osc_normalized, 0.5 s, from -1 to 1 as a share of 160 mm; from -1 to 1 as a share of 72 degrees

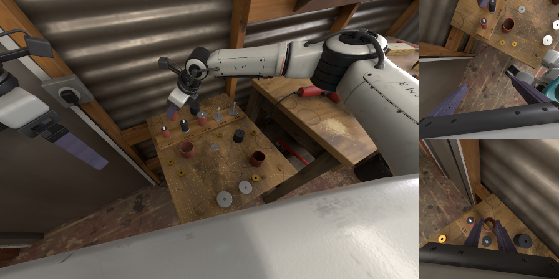R 586 48 871, 29 44 -85, 84 -55 0, 36. L 370 250 989, 0 0 -100, -64 -77 0, 128. Base. Head -12 55. Camera 141 -15 1275, 56 -12 -82, -21 -98 0

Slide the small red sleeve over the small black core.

[-0.124, -0.210, 0.009, -0.002, 0.000, 0.050, 0.49, 0.000, 0.000, 0.000, 0.000, 0.000, 0.000, -1.00, 0.000, 0.000, 0.000, 0.000, 0.000]
